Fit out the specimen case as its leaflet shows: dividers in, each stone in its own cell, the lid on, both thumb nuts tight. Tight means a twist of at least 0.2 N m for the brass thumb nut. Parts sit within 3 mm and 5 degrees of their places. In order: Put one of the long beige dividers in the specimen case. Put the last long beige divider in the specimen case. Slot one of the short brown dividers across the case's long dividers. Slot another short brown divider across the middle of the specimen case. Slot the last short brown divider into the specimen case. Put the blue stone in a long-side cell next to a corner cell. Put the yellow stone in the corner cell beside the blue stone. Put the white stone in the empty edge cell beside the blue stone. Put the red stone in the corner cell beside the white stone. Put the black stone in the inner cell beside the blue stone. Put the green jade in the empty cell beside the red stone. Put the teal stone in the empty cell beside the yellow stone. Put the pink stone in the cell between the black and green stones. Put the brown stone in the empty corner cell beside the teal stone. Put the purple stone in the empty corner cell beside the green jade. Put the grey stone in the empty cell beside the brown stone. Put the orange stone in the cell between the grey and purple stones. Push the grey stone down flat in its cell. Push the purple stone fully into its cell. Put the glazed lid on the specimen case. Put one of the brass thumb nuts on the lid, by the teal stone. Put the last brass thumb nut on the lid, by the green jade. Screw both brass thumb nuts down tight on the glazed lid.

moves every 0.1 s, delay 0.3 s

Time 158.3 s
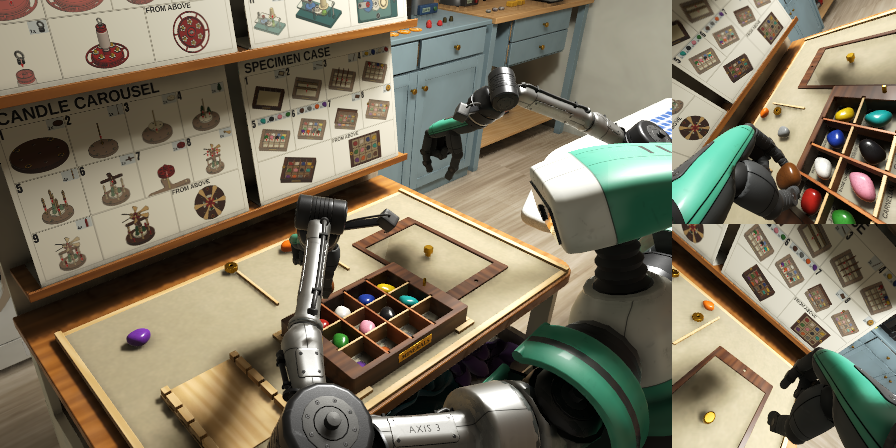C530 R560633533500600500428500570019t515523624i515571625m506543574r491540566l479539559e657617524 L506652460502600501510501401015t515475624i515435625m507455563r490458556l478458551e501625354

L556501502500506500500e499488514
L554503502500506500500e499487517
L549508502500506499500e499489519
L535514502500505499500
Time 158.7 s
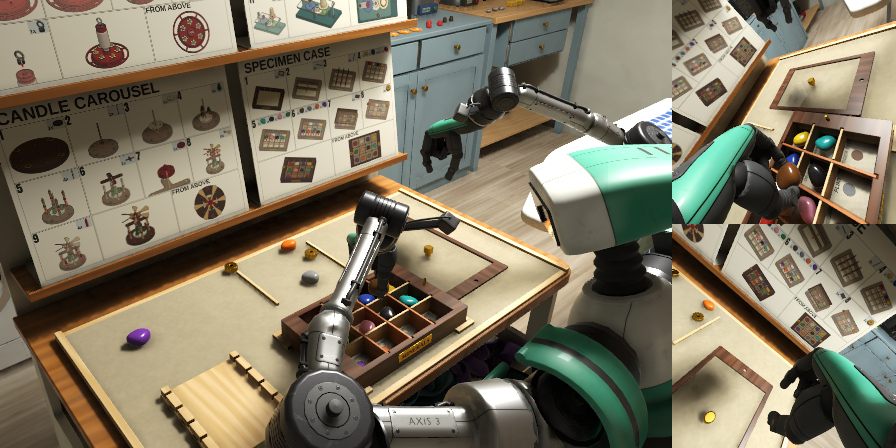C530 R560633533500600500428500570019t515523624i515571625m506543574r491540566l479539559e656617524 L530652460502600500502500400015t515475624i515435625m507455563r490458556l478458551e500621359

L519516501500503499500
L507510500
L502504499
hold
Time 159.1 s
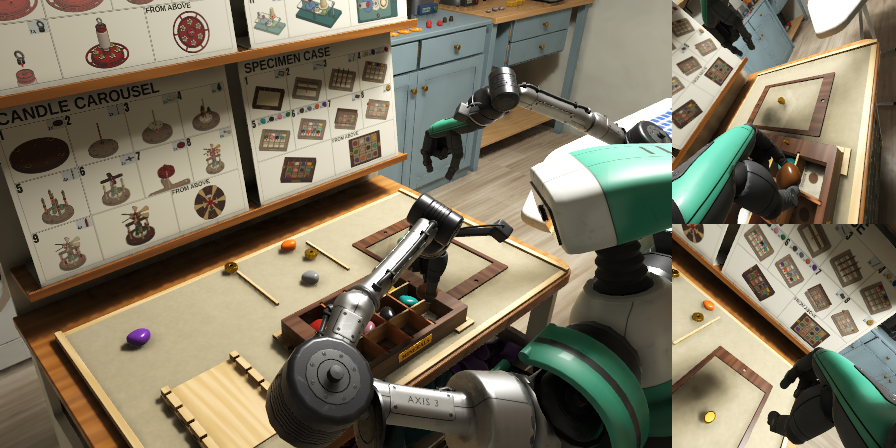C530 R560633533500600500428500570019t515523624i515571625m506543574r491540566l479539559e656617524 L547655460502600500495500400015t515475624i515435625m507455563r490458556l478458551e500618364

hold
L500505502
L500511504
L500515504
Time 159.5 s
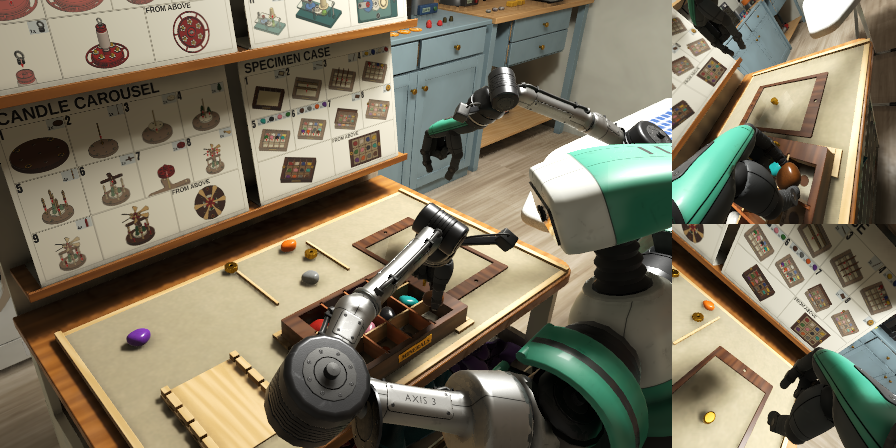C530 R560633533500600500428500570019t515523624i515571625m506543574r491540566l479539559e656617524 L548658460503600500494500400015t515475624i515435625m507455563r490458556l478458551e500618365

L500515502
L501513500
L500509499
L500505500
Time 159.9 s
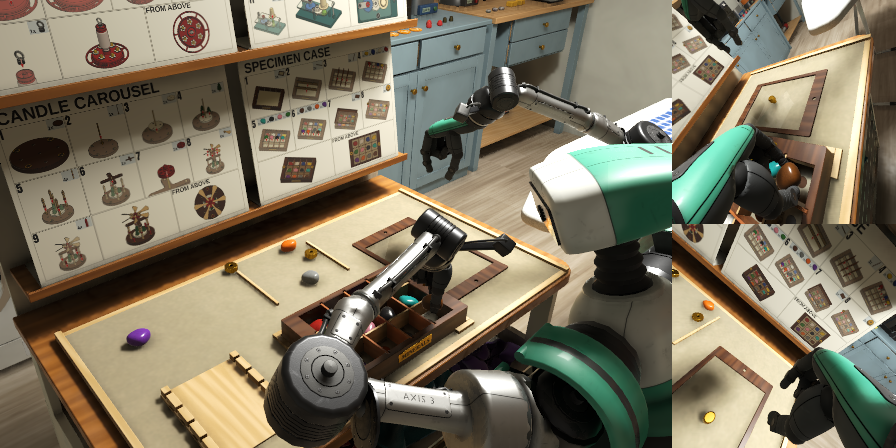C530 R560633533500600500428500570019t515523624i515571625m506543574r491540566l479539559e656617524 L548662462503600500494500400015t515475624i515435625m507455563r490458556l478458551e499620366

hold
hold
hold
Lt501494499i501505499r500499500
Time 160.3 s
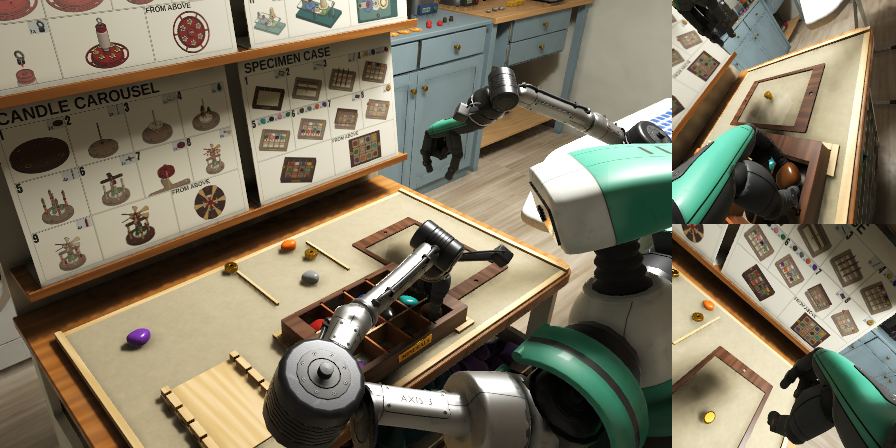C530 R560633533500600500428500570019t515523624i515571625m506543574r491540566l479539559e656617524 L548666462503600500494500400015t515475624i515435625m507455563r490458556l478458551e499621366

L500498500t500501500i500501500r500500499
Li500499500r500501500
L500498500t500501500i500498500r500501500
L500497499t500501500i500498500
L500494499t500503500i500497500r500499500
